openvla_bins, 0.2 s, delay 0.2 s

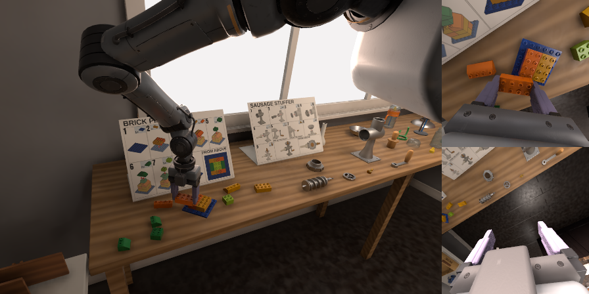R 660 -292 741, -5 89 46, 99 0 10, 94. L -122 172 818, -5 89 46, 97 15 -19, 62. Base. Camera 595, 5 -89 -46

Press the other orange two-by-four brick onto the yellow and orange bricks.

128 128 128 128 128 128 255 136 127 130 127 133 130 142 128 128 128
